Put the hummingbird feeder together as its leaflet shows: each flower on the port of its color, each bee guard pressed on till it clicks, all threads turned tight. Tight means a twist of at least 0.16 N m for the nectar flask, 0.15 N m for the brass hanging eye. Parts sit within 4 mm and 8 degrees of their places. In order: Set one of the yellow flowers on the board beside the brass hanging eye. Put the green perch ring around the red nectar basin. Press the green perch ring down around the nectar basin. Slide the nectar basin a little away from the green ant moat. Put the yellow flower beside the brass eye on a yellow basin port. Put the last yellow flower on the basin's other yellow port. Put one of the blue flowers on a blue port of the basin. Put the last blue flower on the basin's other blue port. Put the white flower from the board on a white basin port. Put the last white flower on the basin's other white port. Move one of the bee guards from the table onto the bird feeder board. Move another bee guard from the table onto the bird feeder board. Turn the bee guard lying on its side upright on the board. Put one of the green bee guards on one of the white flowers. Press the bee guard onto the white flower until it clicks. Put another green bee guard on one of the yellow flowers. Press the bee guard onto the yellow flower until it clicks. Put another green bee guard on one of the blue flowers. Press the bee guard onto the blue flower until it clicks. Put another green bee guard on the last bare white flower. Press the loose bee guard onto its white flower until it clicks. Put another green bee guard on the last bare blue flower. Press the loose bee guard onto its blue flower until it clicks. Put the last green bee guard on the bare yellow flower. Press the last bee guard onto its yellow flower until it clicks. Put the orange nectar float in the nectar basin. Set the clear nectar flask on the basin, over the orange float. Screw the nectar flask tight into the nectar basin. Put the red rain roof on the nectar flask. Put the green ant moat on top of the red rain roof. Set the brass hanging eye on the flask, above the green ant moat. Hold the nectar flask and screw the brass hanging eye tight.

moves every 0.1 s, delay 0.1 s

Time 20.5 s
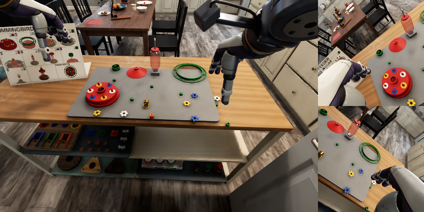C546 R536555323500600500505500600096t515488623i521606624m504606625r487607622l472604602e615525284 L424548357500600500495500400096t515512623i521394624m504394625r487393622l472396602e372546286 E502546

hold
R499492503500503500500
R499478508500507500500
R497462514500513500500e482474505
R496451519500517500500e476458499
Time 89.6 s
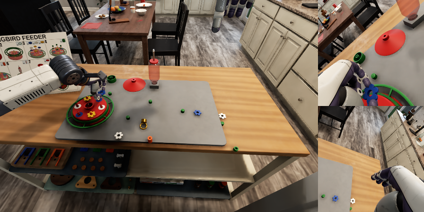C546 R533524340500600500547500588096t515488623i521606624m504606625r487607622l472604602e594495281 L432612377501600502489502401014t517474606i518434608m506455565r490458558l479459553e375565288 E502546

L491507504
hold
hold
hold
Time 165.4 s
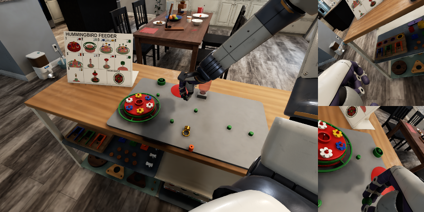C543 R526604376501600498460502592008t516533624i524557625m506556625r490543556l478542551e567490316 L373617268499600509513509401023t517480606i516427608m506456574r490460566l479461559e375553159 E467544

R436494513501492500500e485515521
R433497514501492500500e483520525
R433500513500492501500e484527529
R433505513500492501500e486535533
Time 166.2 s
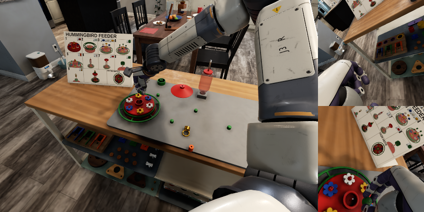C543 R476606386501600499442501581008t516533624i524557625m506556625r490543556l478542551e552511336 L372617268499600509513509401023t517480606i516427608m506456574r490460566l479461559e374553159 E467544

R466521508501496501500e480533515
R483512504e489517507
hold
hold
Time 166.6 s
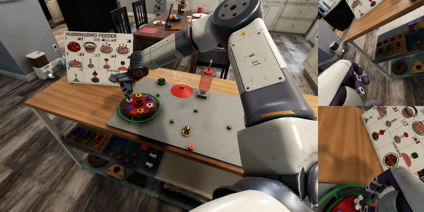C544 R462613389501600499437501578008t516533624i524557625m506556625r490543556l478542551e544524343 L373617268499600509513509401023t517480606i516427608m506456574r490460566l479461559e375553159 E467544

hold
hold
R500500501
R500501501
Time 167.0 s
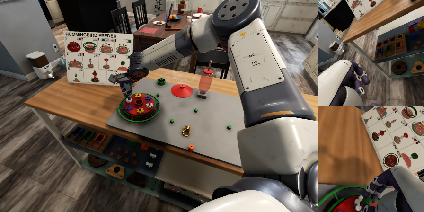C543 R462613390500600500437500578008t516533624i524557625m506556625r490543556l478542551e544524343 L372617268499600509513509401023t517480606i516427608m506456574r490460566l479461559e375553159 E467544

R500503501
R500506500
R500510501
R500510500
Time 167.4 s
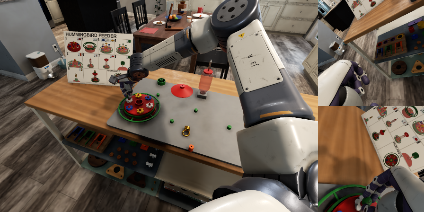C543 R462615390500600500437500578008t516533624i524557625m506556625r490543556l478542551e544525343 L372617268499600509513509401023t517480606i516427608m506456574r490460566l479461559e375553159 E467544

R500507500
hold
hold
R500498500t500510497i499494498m500496498
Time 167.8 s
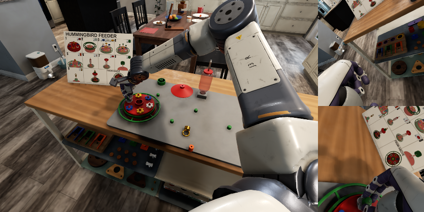C543 R462617390500600500437500578008t516533624i524557625m506556625r490543556l478542551e543526344 L372617268499600509513509401023t517480606i516427608m506456574r490460566l479461559e375553159 E467544

R500497500t500504499i500498499m500498499
R500495500t500499500i500501500m500501500
R500496500t500497500i500503500m500503500
R500497500t500496500i500504500m500504500
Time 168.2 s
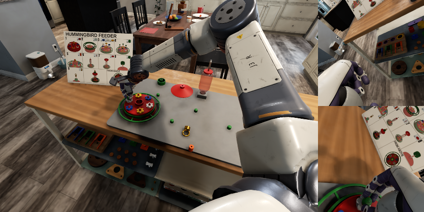C543 R462616390500600500437500578011t515532624i524558625m506558626r490543556l478542551e543525344 L372617268499600509513509401023t517480606i516427608m506456574r490460566l479461559e375553159 E467544

hold
Rt500499500i500504500m500504500r500499502l500499501
Rt500502500r500498504l500498504
Rt500502500r500496505l501497504
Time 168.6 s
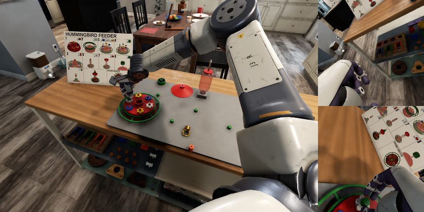C543 R462615390500600500437500578018t515529624i524562625m506562625r490543557l478541551e544525343 L372617268499600509513509401023t517480606i516427608m506456574r490460566l479461559e375553159 E467544

Rt500506500i499495500m500495500r500498509l501498508
hold
Rt500505500i500495500m500495500l500500504
Rt500505500i500495500m500495500
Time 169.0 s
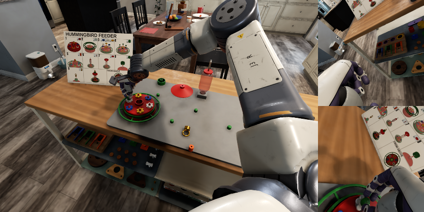C543 R462615390500600500437500578010t515534625i523559626m506559625r490540566l479539559e544525343 L372617268499600509513509401023t517480606i516427608m506456574r490460566l479461559e375553159 E467544

Rt499500500i500495500m500495500
Rt500501500i500499500m500499500
Rt501509497i499497498m500497498r500500499l500500499
Rm500498498r500500498l500501498
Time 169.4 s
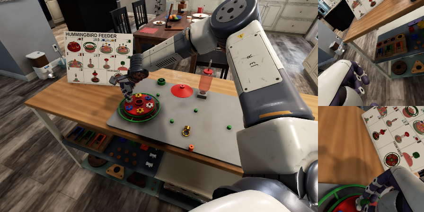C543 R462615390500600500437500578007t515534625i524556626m506556626r490540566l479539560e544525343 L372617268499600509513509401023t517480606i516427608m506456574r490460566l479461559e375553159 E467544

R500502500t501511497i499496499m500496498r500500497
R500503500t500507498m500495498l501501498
R500506500
R500509500r500501499
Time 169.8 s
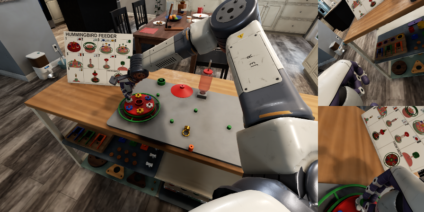C543 R462615390500600500437500578002t515538624i523554625m506556625r490540563l479540557e543525344 L372617268499600509513509401023t517480606i516427608m506456574r490460566l479461559e374553159 E467544

R500511500
R501514500
R501514500
hold
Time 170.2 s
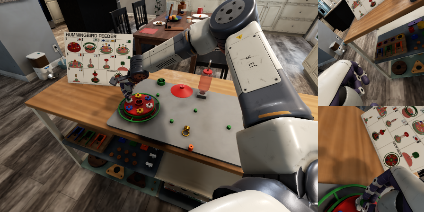C543 R461616391499600501437499578002t515538624i523554625m506555625r490541563l479540557e543526345 L372617268499600509513509401023t517480606i516427608m506456574r490460566l479461559e374553160 E467544

R501514500
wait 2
R501510500t500503499m500498499
R500507500t500499500i500499500m500499500
Rt500498500i500502500m500502500
Rt500496500i500505500m500505500
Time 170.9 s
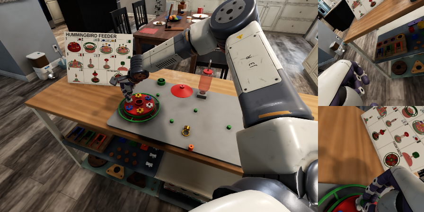C543 R462615390499600500437499578003t515537624i523553625m506555625r490541563l479540557e543525344 L372617268499600509513509401023t517480606i516427608m506456574r490460566l479461559e374553160 E467544

Rt500494500i501510500m500508500r500500501l500500501
Rt501492501i500511501r500500502
Rt501491501i500509500l500500502
Rt500499501i500502500m500495500r500499502l500499502
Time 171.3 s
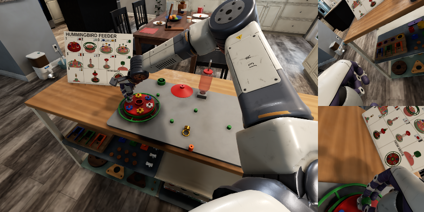C543 R462617390500600500437500578015t515532624i524562625m506562625r490541564l479540558e543526344 L372617268499600509513509401023t517480606i516427608m506456574r490460566l479461559e375553159 E467544

Rt500501500i500501500m500495500
Rt500501500i500501500m500495500
Rm500495500
R500499500t500503499i500499500m500499499
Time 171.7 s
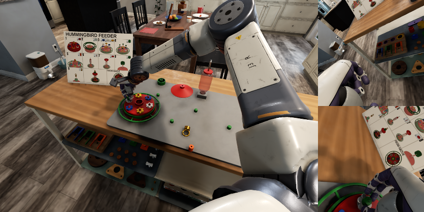C543 R462617390500600500437500578017t515530624i523565625m506559625r490540566l479539559e543526344 L372617268499600509513509401023t517480606i516427608m506456574r490460566l479461559e375553159 E467544

R500496500t501508498i500496499m500497498r500500499l500500499
Rt501513497i500494499m500496497r500500497l501500497
R500497500t501510498
Rt500503499i499500500m500499499r500500497
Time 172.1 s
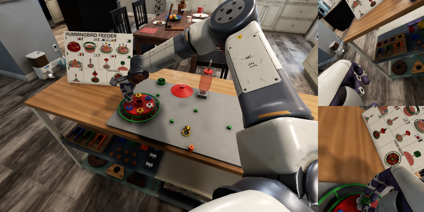C543 R462616390500600500437500578009t515535623i523562624m506557624r490540564l479539558e543525344 L372617268499600509513509401023t517480606i516427608m506456574r490460566l479461559e374553159 E467544

Rt500503499i500501500m500498499r500500497l500500497
Rt500505499m500497499
R499500500i500499500m500498500r500500497
R499498500t500505499l500501498
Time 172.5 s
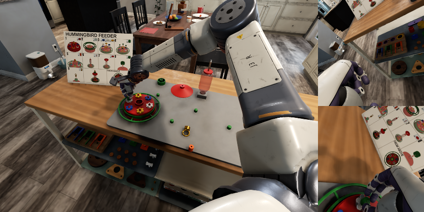C543 R462616390500600500437500578010t515534623i523562624m506556624r491540561l479539555e543525344 L372617268499600509513509401023t517480606i516427608m506456574r490460566l479461559e375553159 E467544

R499496500m500497499r499501498
Rm500497499
Ri500499500r499502500l500501500
Rr500501501l500500501
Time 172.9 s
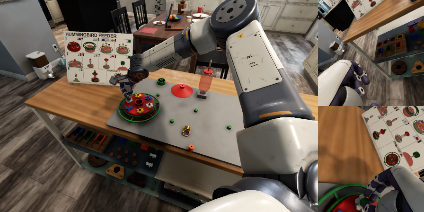C544 R462615390500600500437500578006t515537623i523561624m506556625r490540558l479540553e544525343 L372617268499600509513509401023t517480606i516427608m506456574r490460566l479461559e375553159 E467544

hold
Rt500503499
R500497500
R500494500
R500492500
Rt500502500i500499500m500498500
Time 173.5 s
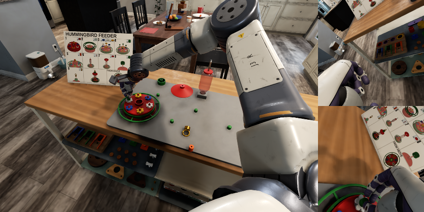C544 R462614390500600500437500578003t515539622i523560624m506554624r490541559l478540554e544524343 L372617268499600509513509401023t517480606i516427608m506456574r490460566l479461559e375553159 E467544

Rt501502500m500498500
Rt500498502i501499501m500498501r500499507l501499506
Rt500498502i501499501m500498501
Rt499499502i501498501
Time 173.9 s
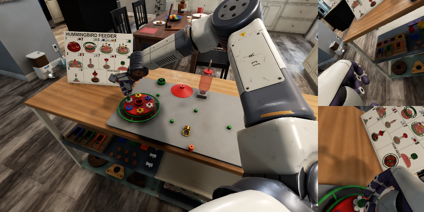C543 R462613390500600500437500578000t516541623i523559625m506552624r490541561l479540555e544524343 L372617268499600509513509401023t517480606i516427608m506456574r490460566l479461559e375553159 E467544

Rt500502501i500496501l500500501
Rt500504500i500495500
Rt500504500i500494500
Rt500504499i499497499m500498500
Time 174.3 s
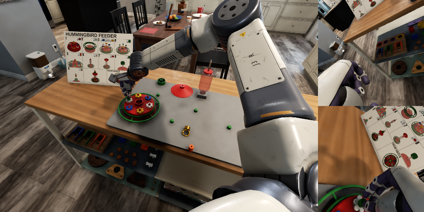C543 R462613390500600500437500578000t515540625i524556626m506551625r490540566l479539560e544524343 L372617268499600509513509401023t517480606i516427608m506456574r490460566l479461559e375553159 E467544

Rm500498499r500500499
Rt500498499i500503499m500503499
Rt500492500i500508500m500509500
Rt500489500i500509500m500512500r500500501
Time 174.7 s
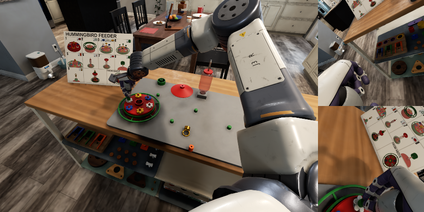C543 R462613390500600500437500578000t515541624i523553625m507551625r490540566l479539559e544524343 L372617268499600509513509401023t517480606i516427608m506456574r490460566l479461559e375553159 E467544

Rr500500501
Ri500504500
hold
hold
